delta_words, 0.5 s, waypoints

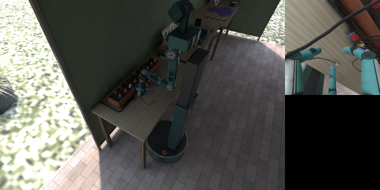R -25 1172 1101, -3 100 3, 34 -1 94, 68, tips 0 -43 150, 37 21 150, -37 21 150. Base. Camera 2154, -1 73 68, 100 1 0

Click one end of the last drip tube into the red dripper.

R right 0 tipaway 0 open 1t500500500i500500500m500499499 B500500500
